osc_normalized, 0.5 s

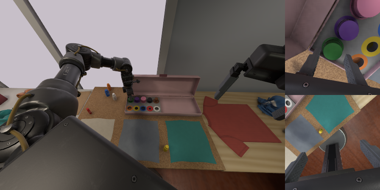R 371 -109 1280, 0 0 -100, 0 -100 0, 110. L 524 395 873, 0 0 -100, -66 -75 0, 50. Base. Head 30 47. Camera 120 40 1463, 59 34 -73, 50 -87 0

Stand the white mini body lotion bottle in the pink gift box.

[0.000, 0.000, 0.000, 0.000, 0.000, 0.000, -1.00, -0.213, 0.417, 0.178, -0.006, 0.003, 0.139, 0.04, 0.000, 0.000, 0.000, 0.000, 0.000]
